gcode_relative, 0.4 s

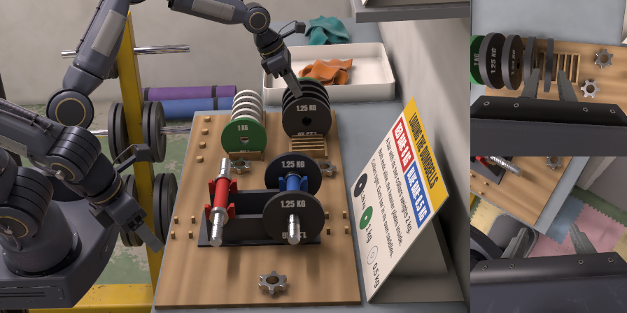R 327 -318 1072, 36 25 -90, 57 -82 0, 69. L 604 410 1009, 44 0 -90, 0 -100 0, 29. Base. Camera 607 -1432 1853, -8 87 -49, 100 6 -7

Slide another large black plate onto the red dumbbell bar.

T2 G91 G1 X13.2 Y-1.6 Z-26.7
